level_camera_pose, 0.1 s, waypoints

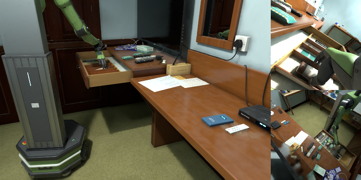R -291 489 1687, 6 100 2, 34 0 -94, 48, tips 16 14 125, 24 77 125, 7 79 126, -10 42 58. Base. Camera 1226, 0 39 92, 100 0 0
R427622672506600502534500406048t500500500i500500500m500500500r500500500 B500500500

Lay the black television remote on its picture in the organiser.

R427622672508600502535500406050t500501500i500501500m500499500r500499506
